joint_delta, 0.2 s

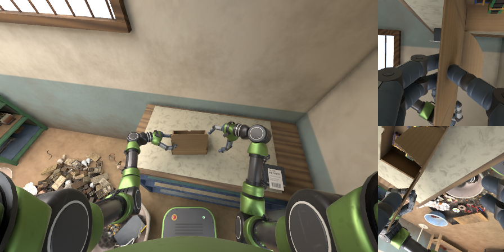R joints 11 -5 123 52 -82 149, 465 -143 1139, 5 45 -89, -78 -54 -32, 89, tips 0 -54 145, 12 53 147, -12 53 147. L joints 12 8 70 78 -75 158, 498 87 1020, -27 -90 -34, 96 -29 2, 1, tips 0 15 143, 12 -4 145, -12 -2 144. Torso joints 826. Base. Head 0 56. Camera 102 0 1820, 56 0 -83, 0 -100 0

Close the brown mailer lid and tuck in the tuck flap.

R352443594354595475501i500500500m500499500 L498502492498503494499t500482492i500520489m500516491 B500500500 E501500
